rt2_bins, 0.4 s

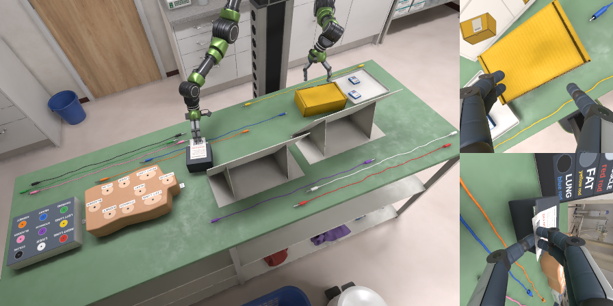R 548 -723 87, 79 -22 -57, 55 -15 82, 0, tips 0 -6 144, 12 8 146, -12 7 146. L 465 -22 132, 37 -6 -93, -67 -71 -22, 100, tips 0 59 146, 12 -58 147, -12 -58 147. Base. Camera 1401 -784 1078, -57 14 -81, 36 93 -9

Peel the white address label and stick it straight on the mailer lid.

0 112 132 162 128 128 128 255 128 128 128 128 127 128 128 128 128 128 128 128 128 128 128 52 128 128 128 128 128 128 128 128 128 128 128 128
